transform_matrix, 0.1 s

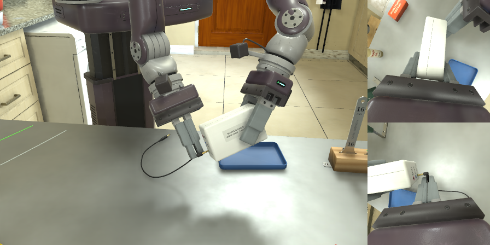R 494 -173 941, 61 3 -79, -32 -91 -28, 5. L 550 -102 980, 3 -56 -83, -87 39 -30, 44. Camera 909 -522 1284, -70 54 -46, 61 79 0
right matrix: 0.730 -0.316 0.606 0.494 -0.421 -0.906 0.034 -0.173 0.539 -0.280 -0.795 0.941; gripper: 0.005
left matrix: -0.492 -0.870 0.029 0.550 -0.729 0.393 -0.560 -0.102 0.476 -0.297 -0.828 0.980; gripper: 0.044

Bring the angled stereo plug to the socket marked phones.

right matrix: 0.730 -0.316 0.606 0.495 -0.421 -0.906 0.035 -0.168 0.539 -0.280 -0.794 0.942; gripper: 0.000
left matrix: -0.492 -0.870 0.029 0.550 -0.728 0.393 -0.561 -0.102 0.477 -0.297 -0.827 0.981; gripper: 0.034
